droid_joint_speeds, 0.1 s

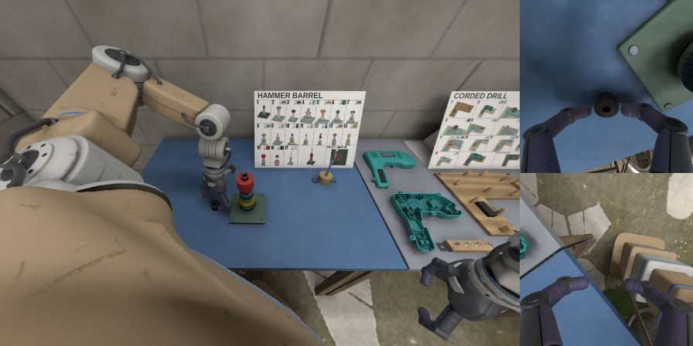R joints 112 18 -114 114 -66 11 -3, 342 -157 100, 0 0 -100, -99 -12 0, 46, tips 0 -32 130, 0 31 131. L joints 106 65 -133 125 -69 2 -120, 209 393 11, -24 -2 -97, 9 -100 0, 38, tips 0 27 130, 0 -28 131. Torso joints 524. Base. Head 43 48. Camera 78 55 542, 49 46 -74, 68 -74 0

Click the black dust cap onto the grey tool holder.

[0.03, 0.00, 0.02, 0.01, -0.01, 0.03, 0.01, 0.64, 0.000, 0.000, 0.000, 0.000, 0.000, 0.000, -0.11, 0.01, 0.12, 0.01, -0.06, -0.07, -0.02, 0.84, 0.000, 0.036, -0.004, 0.000, -0.023, -0.005, -0.012, 0.000, 0.000, 0.00, 0.00, 0.00]
